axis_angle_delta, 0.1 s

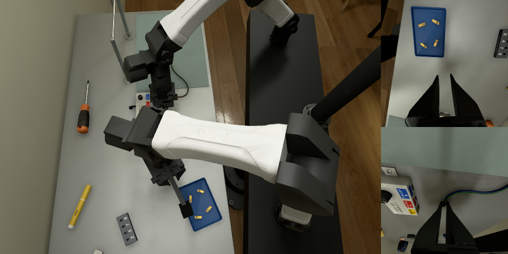R 436 -12 814, -10 46 -88, -98 -20 1, 9. L 370 253 924, -2 0 -100, 80 60 -1, 22. Camera 322 357 1546, 3 -38 -93, -99 -10 1

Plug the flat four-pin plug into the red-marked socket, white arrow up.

right position: 0.1 -0.3 0.2; rotation: -0.01 0.02 -1.00 15.3; gripper: 0.0
left position: 0.0 0.0 0.0; gripper: 2.2
